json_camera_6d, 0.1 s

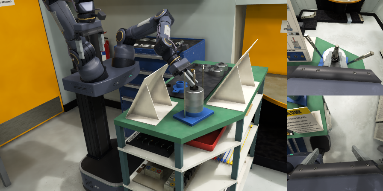R -211 -180 999, 7 91 42, -54 39 -75, 110. L 230 -59 1122, 62 77 -14, -62 37 -69, 19. Base. Camera 1453, -7 -91 -42
{"right": {"position": [-0.211, -0.180, 0.999], "rotation": [0.839, 0.171, -0.517, -0.540, 0.387, -0.747], "gripper": 0.110}, "left": {"position": [0.230, -0.059, 1.122], "rotation": [0.483, -0.519, -0.706, -0.617, 0.371, -0.694], "gripper": 0.019}, "base": [0.000, 0.000, 0.000]}

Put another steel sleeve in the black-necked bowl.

{"right": {"position": [-0.211, -0.180, 0.999], "rotation": [0.839, 0.170, -0.517, -0.540, 0.386, -0.748], "gripper": 0.110}, "left": {"position": [0.230, -0.055, 1.123], "rotation": [0.483, -0.518, -0.706, -0.617, 0.370, -0.694], "gripper": 0.038}, "base": [0.000, 0.000, 0.000]}
